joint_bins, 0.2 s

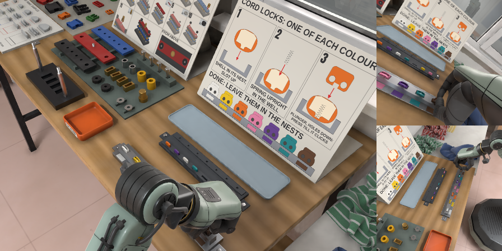R joints 7 0 128 -12 -93 16, 528 -83 42, 0 0 -100, 88 -47 0, 0, tips 22 48 129, 25 65 131, 8 54 76, -13 52 67. Torso joints 585. Base. Camera 162 -255 713, 62 36 -70, 49 -87 -1

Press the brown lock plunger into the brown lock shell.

128 128 128 128 128 128 0 128 128 128 128 128 128 128 128 128 128 128 128 128 128 128 128
